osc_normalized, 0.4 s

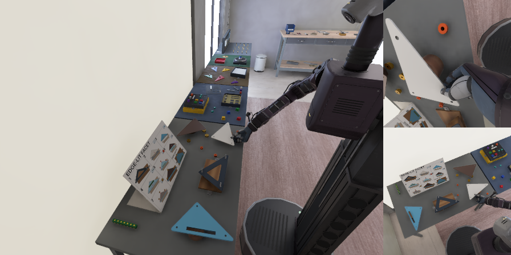R 429 -125 786, 76 64 -12, -9 -8 -99, 0, tips 12 35 104, 18 45 105, 6 45 105, -8 33 54, -17 33 49. Base. Camera 248 752 1501, 37 -72 -59, -90 -43 -3

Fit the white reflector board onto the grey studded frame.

[-0.109, -0.044, 0.008, 0.000, 0.000, 0.000, 0.99, 0.000, -0.002, 0.007, 0.000, -0.003, 0.000, -0.002, -0.007, -0.002, 0.000, 0.000, -0.018, -0.002, 0.000, -0.017, 0.000, 0.000, 0.000]
